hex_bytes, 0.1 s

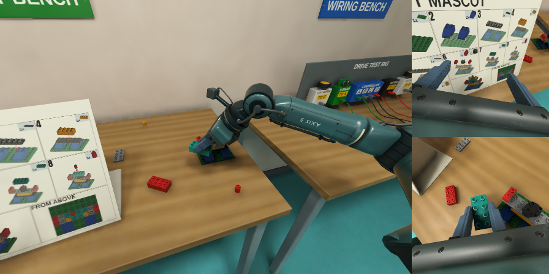R -14 302 400, -62 75 23, 36 0 93, 30. L -442 206 132, 10 57 81, 99 1 -13, 110. Base. Camera 414, 0 57 82, 100 0 0

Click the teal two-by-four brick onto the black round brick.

7BB82C7A48967FE76AFF6800800800800800800000800800800
